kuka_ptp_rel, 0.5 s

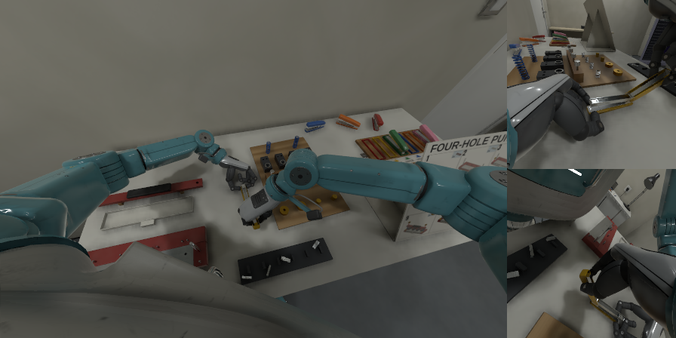R joints 84 12 -99 102 97 -52 -42, 312 75 60, 1 0 -100, -57 82 -1, 4, tips 15 32 124, 16 58 125, 7 45 63. L joints 52 43 -64 75 120 -64 -35, 428 155 -2, -58 -41 -71, -57 82 0, 8, tips 18 -30 107, 18 -62 108, 7 -44 63. Torso joints 268. Base. Camera 153 24 534, 56 20 -80, 33 -94 0

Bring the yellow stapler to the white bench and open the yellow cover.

R: PTP_REL {A1 -3.22, A2 0.45, A3 -2.70, A4 -0.90, A5 -2.98, A6 2.61, A7 -1.31}
R: GRIP(0.0)
L: PTP_REL {A1 0.03, A2 0.04, A3 0.01, A4 0.09, A5 0.00, A6 0.01, A7 0.06}
L: GRIP(0.0)
